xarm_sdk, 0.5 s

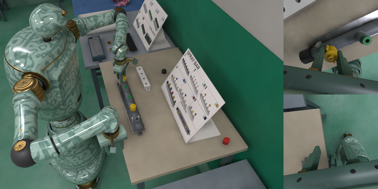R 459 -367 156, 0 0 -100, -85 -53 0, 52. L 384 154 85, 0 1 -100, -23 -97 -1, 29. Base. Camera 668 -858 1023, -12 68 -72, 99 14 -3
right.set_servo_cartesian([459.4, -366.9, 155.7, -179.8, -0.1, -58.1])
right.set_gripper_position(399)
left.set_servo_cartesian([384.4, 153.8, 84.9, -179.6, 0.2, -13.6])
left.set_gripper_position(222)
base.move(0.0, 0.0, 0.0)

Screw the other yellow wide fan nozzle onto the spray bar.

right.set_servo_cartesian([459.5, -366.8, 155.8, -179.8, -0.1, -58.1])
left.set_servo_cartesian([384.6, 154.7, 83.3, -179.7, 0.3, -53.7])
left.set_gripper_position(0)
base.move(0.2, 0.0, 0.0)
